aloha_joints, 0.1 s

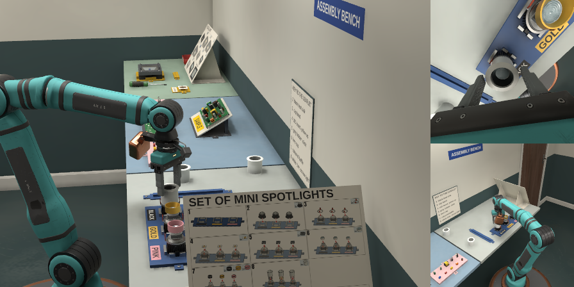R joints 28 -25 123 0 82 -163, 360 -159 98, 1 0 -100, -71 -70 0, 70. Base. Camera 118 -1952 858, 20 92 -33, 98 -21 -1
[0.491, -0.441, 2.141, 0.004, 1.436, -2.837, 0.64, 0.000, 0.000, 0.000]

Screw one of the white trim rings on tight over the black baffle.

[0.485, -0.439, 2.140, -0.003, 1.437, -2.892, 0.47, 0.000, 0.000, 0.000]
